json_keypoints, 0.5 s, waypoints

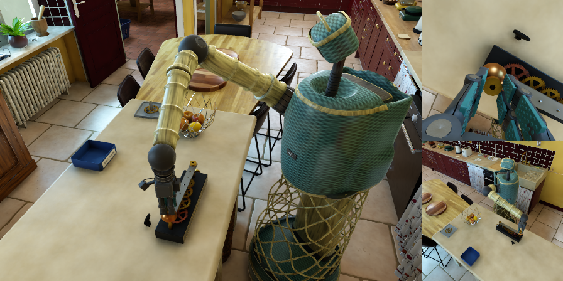R 776 17 175, 0 0 -100, -52 -86 0, 27. Base. Camera 990 737 1037, -38 -70 -61, -88 48 0
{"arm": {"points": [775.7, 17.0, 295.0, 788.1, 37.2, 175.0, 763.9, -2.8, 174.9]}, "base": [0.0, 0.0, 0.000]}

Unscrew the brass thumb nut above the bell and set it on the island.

{"arm": {"points": [775.9, 15.9, 294.8, 767.1, 31.8, 174.9, 785.3, 1.4, 174.8]}, "base": [0.1, 0.0, 0.000]}
